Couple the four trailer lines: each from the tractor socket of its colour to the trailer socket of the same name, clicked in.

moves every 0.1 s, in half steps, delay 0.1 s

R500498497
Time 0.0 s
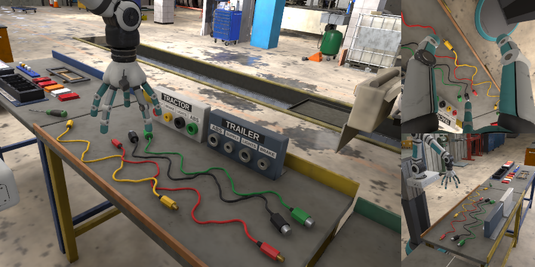C527 R455584428500600500426500567158t500410647i585472647m553573647r447573647l415472647e394468367

B503503500
B512511500
B523521500
B533530500
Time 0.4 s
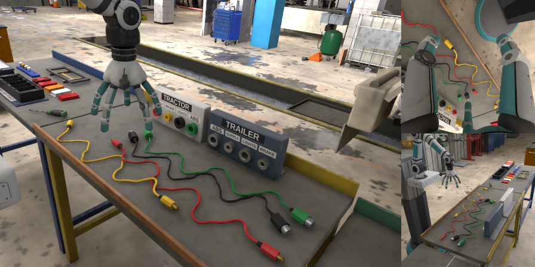C527 R455584431500600500426500567158t500410647i585472647m553573647r447573647l415472647e394468370

B539537501
B542540501
B542539500
B538535500
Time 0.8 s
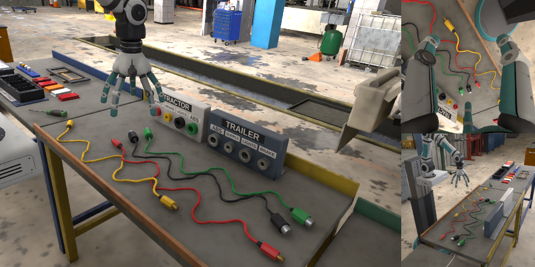C527 R455584457500600500426500567158t500410647i585472647m553573647r447573647l415472647e393468392

B530528500
B520519500
B509508500
hold
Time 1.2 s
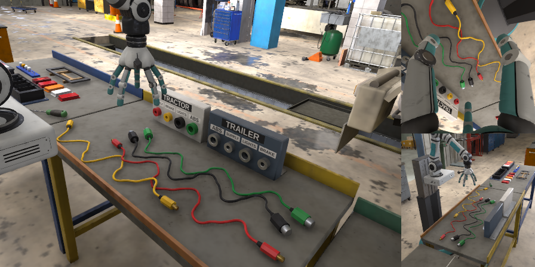C527 R455584473500600499426501567158t500410647i585472647m553573647r447573647l415472647e393468410

hold
hold
hold
hold
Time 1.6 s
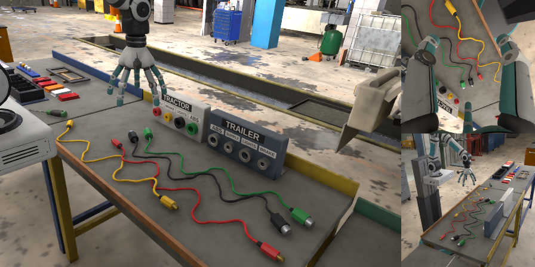C527 R455584472500600500426500567158t500410647i585472647m553573647r447573647l415472647e393468411

hold
hold
hold
R501514511501502501500t500503500i497501500m498498500r502498500l503501500
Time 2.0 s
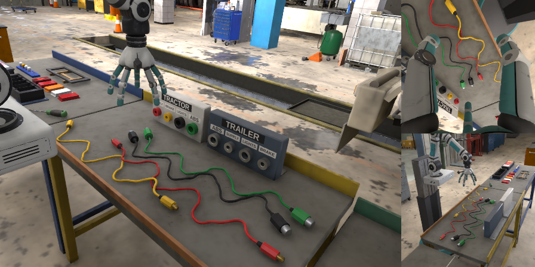C527 R455584472500600500426500567158t500410647i585472647m553573647r447573647l415472647e393468411

R500532527503504500500t500506500i494502500m496495500r504495500l506502500
R500550545503508500500t500509500i492503500m495493500r505493500l508503500
R502562558504510501500t500510500i491503500m494492500r506492500l509503500
R502572566506512502500t500509500i490503500m494492500r506492500l510503500
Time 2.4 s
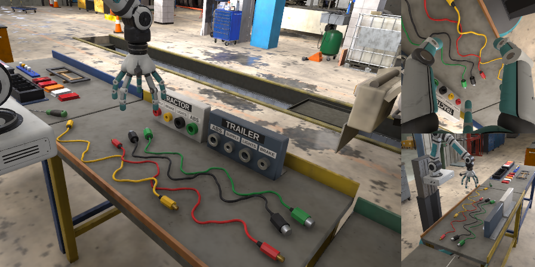C527 R455593480500600501429499570148t500418647i578475647m548566647r452566647l422475647e398470417

R501576568506512502500t500507500i490503500m494491500r506491500l510503500
R501576568506512502500t500505500i490503500m494491500r506491500l510503500
R501576568507512501500t500505500i490503500m494491500r506491500l510503500
R501576568507512501500t500506500i490503500m494491500r506491500l510503500
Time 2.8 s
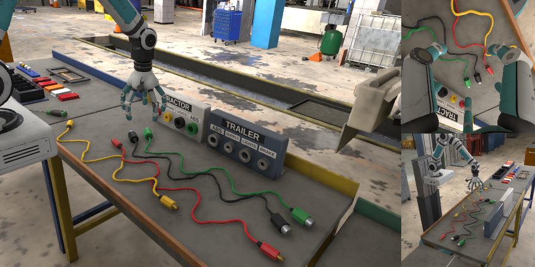C527 R455609496498600504435495576124t500427647i566478647m541556647r459556647l434478647e408477432

R500574569507510501500t500507500i490504500m494491500r506491500l510504500
R503572569506512502500t500508500i489504500m494491500r506491500l511504500
R503570569506512502500t500509500i496501500m497497500r503497500l504501500
R501564571507512501500t500509500i496501500m497497500r503497500l504501500
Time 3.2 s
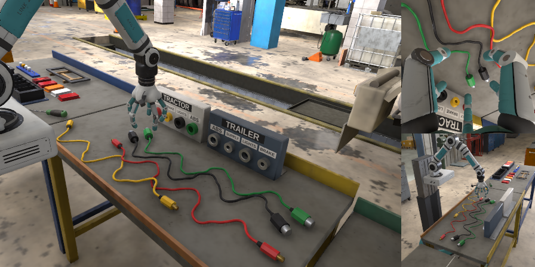C527 R455626511497600508442492581102t500436647i554483647m534546647r466546647l446483647e416488447

R501556571507512501500t500509500
R501548568506510502500t500501500i492503499m495493499r505493499l508503499
R501540565506510502500t500511498i478507495m487482495r513482495l522507495
R502528552504508501500t500502500i500500499m501500500r499500500l500500499
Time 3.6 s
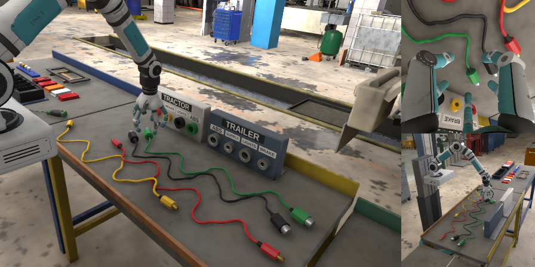C527 R455638527496599512449488585089t500444647i549484646m530541646r470541646l451484646e420501459

R501518535504506501500t500501500i506498501m504505501r496505501l494498501
R499508516
R500500503
hold
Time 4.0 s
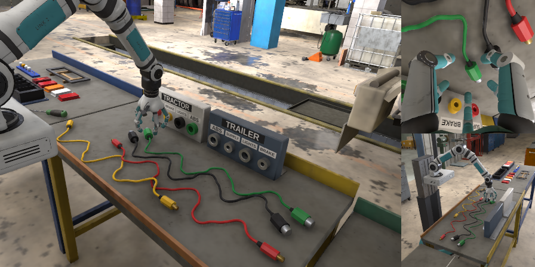C527 R455642534496599514453486587089t500447647i550484647m531542647r469542647l450484647e421507464

R500498497
hold
hold
R501498496
R500496494
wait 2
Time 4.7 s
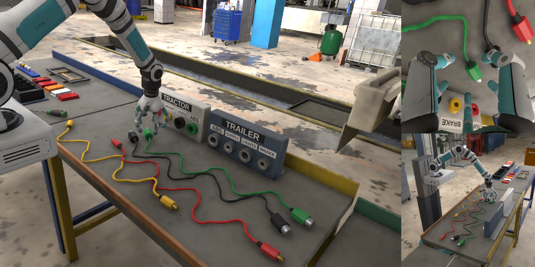C527 R455642534496599514453485587090t500447647i550484647m531543647r469543647l450484647e421507464

hold
R501512499
R501526499500502500500
R501538499
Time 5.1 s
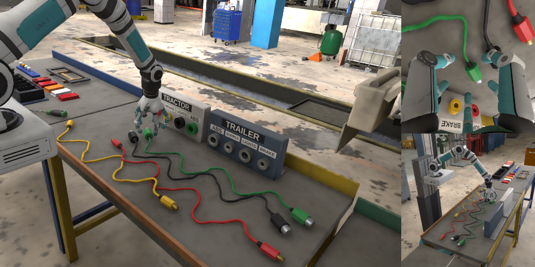C527 R455644534496599514453486587090t500447647i550484647m531543647r469543647l450484647e421508464

R501540501
R500538500
R500530497t500502500i498501500m499499500r501499500l502501500
R500522497t500505500i495502500m497496500r503496500l505502500
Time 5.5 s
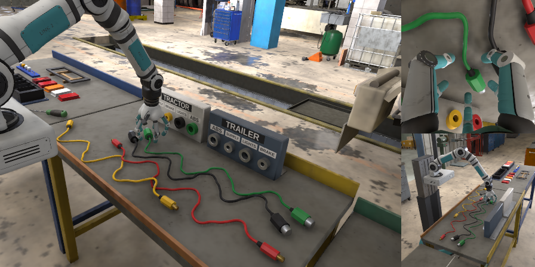C527 R455653535496599514453486587090t500447647i550484647m531543647r469543647l450484647e423514467

R500516497t500509500i492503500m495493500r505493500l508503500
R500508497t500511500i490503500m493491500r507491500l510503500
Rt500511500i489503500m493490500r507490500l511503500
Rt500511500i488504500m493490500r507490500l512504500
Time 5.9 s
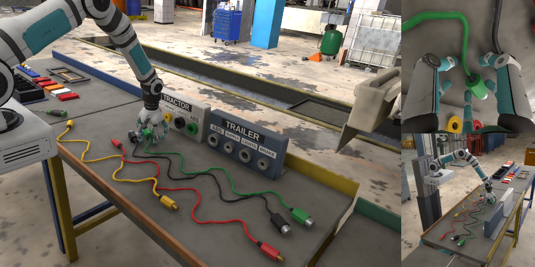C527 R455656535496599514453486587072t500457647i542487647m526536647r474536647l458487647e423517468

Rt500511500i488504500m500501500r508490500l512504500
Rt500511500i488504500r509490499l512504500
Rt500512500i489504500r511489499l511504500
Rt500511500i489504500r511488499l511504500
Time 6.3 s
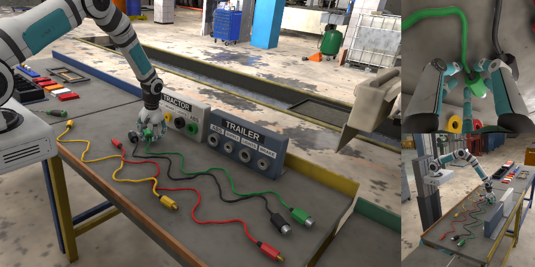C527 R455656535496599514453485587057t500470647i528491647m528534647r477528648l472491647e423517468

Rt500506499i497501499r511488498l506502499
Rt500506499i500500498r509491497l506502499
Rt500504500r511489497l505501500
R498498496t500501500i496501499m497500500r509493496l501500500
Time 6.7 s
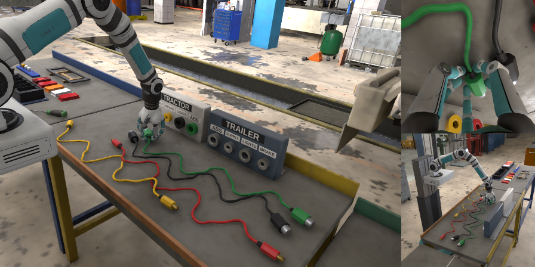C527 R456656535496599514454485587048t500480646i527491647m528534647r479524650l480494647e423516468

R498494496t500505497i485505495m490491497r515485491l510503495
R498484496t500515490i471510484m481479489r523474480l522507484
R501472499t500523483i460514471m473469479r530465467l532510473
R501462499t500522484i459516468m473469477r533464465l532511472
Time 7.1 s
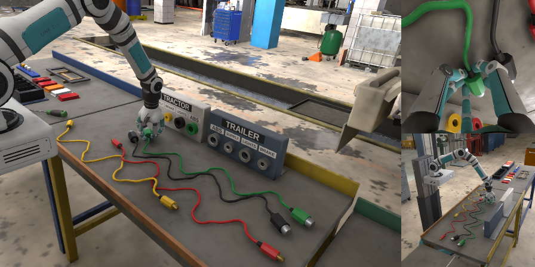C527 R455654535496599514453486587037t500487642i525490647m526528645r479519648l487495644e423515468

R500458497t500519487i459515469m473471479r532467467l531511474
R500462497t500517488l530511475
R500470497
R501482499
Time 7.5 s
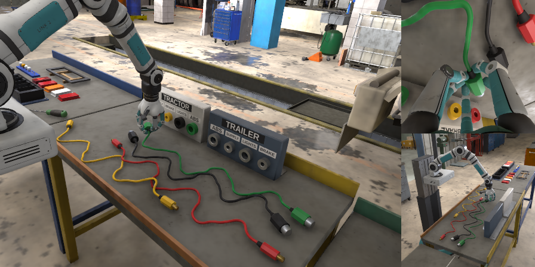C527 R455646534496599514453486587033t500490641i524490646m526527645r481516647l487495643e422510465

hold
hold
hold
R508490491500508500500
R516482485500516500500
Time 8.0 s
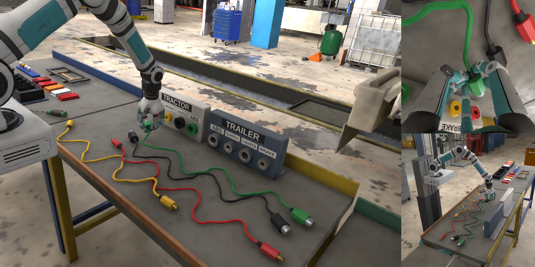C527 R455645535496599514453486587033t500490641i524490646m526527645r481516647l487495643e421509465

R524474479500524500500
R530470473500530500500
R535470470499532499500
R539476468500534497500
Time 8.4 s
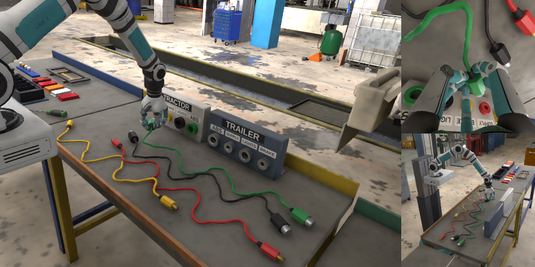C527 R460640531498599514469486594033t500490641i524490646m526527645r481516647l487495643e422506461

R545484465501536499500
R546492463501536499500
R546496463501536499500
R546498463501536499500
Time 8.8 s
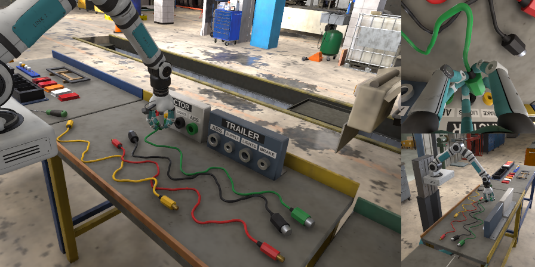C527 R470637524503599515494486599033t500490641i524490646m526527645r480516647l487495643e425503457

R542502468501536499500
R537510477503534497500
R531518490503534497500
R523524502504534498500
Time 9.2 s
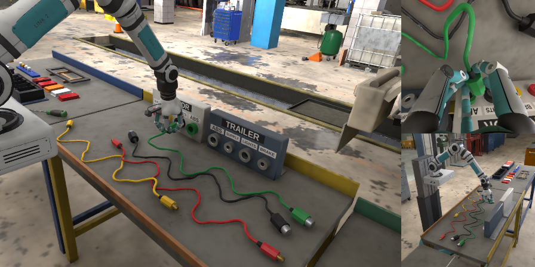C527 R478638518508599514518484597033t500490641i524490646m526527645r480516647l487495643e428503455

R518528510504528498500
R516526515503522497500
R513518512501514499500
R510510509
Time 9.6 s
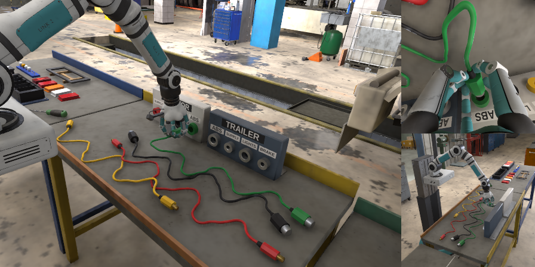C527 R484644520513598514541481589033t500490641i524490646m526527645r480516647l487495643e431508458

R507504504
R501500499500500500500
hold
hold
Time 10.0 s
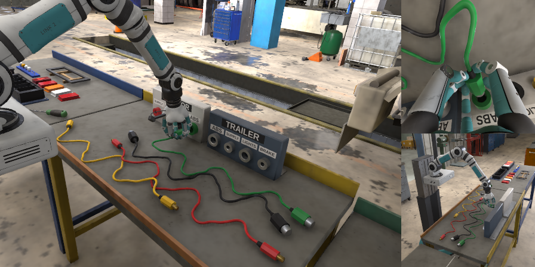C527 R486646522513598514543481588033t500490641i524490646m526527645r480516647l487495643e432511459

R504496501
R510496506
R516496512
R519496514501498499500
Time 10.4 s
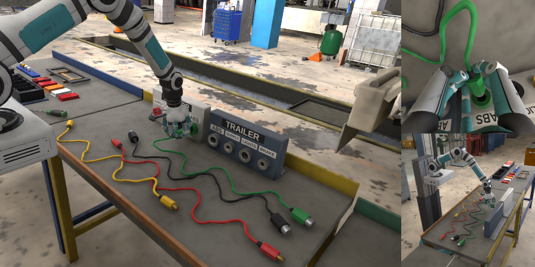C527 R486646522513598514543481588033t500490641i524490646m526527645r480516647l487495643e432512459

R518496513
R518496513
R518496516
R518496516
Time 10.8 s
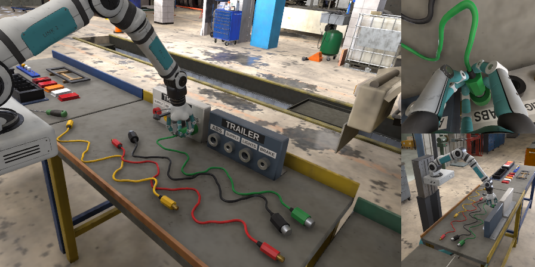C527 R490646527514598515543481588033t500490641i524490646m526527645r481516647l487495643e433515460

R518494516
R518494516
R521492519t500518487
R522492520
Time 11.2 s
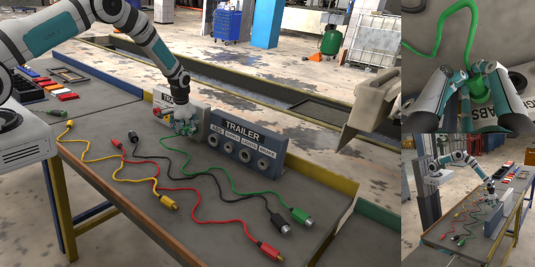C527 R492646529513598514543482589032t500489642i524489647m526526645r481515647l488494643e434518461

hold
hold
R512494508
R504498501
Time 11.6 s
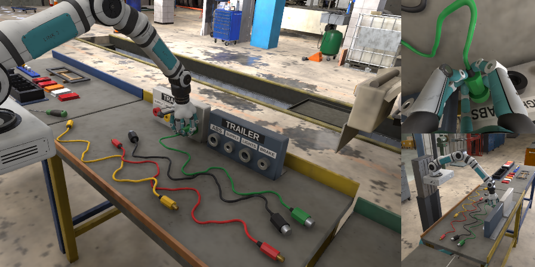C527 R493646530512598513543483589032t500487642i525487647m527524645r481513646l488492643e435520462

R500498494505500497500
R495498490
R497498492
hold
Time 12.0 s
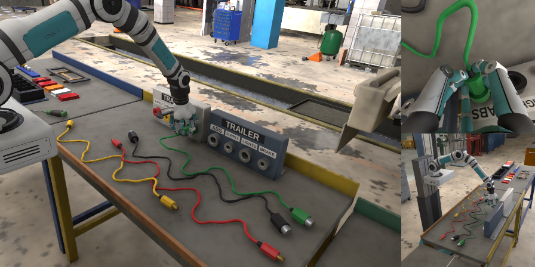C527 R492646529513598515543481588032t500489642i524489647m526526645r481515647l488494643e434517461

R498498493
hold
Ri460515470m474471479r530469468
R501498499t500505495i473511482m481480487r522480480l516507487
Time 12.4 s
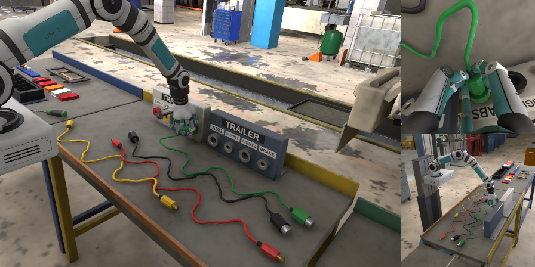C527 R492646529514598515543480588032t500489641i524490647m526526645r481515647l487495643e434516461

R504498501t500479504i502502497m495499498r504505496l487497501
R501500499500504500500t500466505i524495500m506514501r490525499l466490504
R497498495500508500500t500460505i528494500m508517501r488529499l460489504
R494496495500510500500i526494501m508518502r485528500l470491503
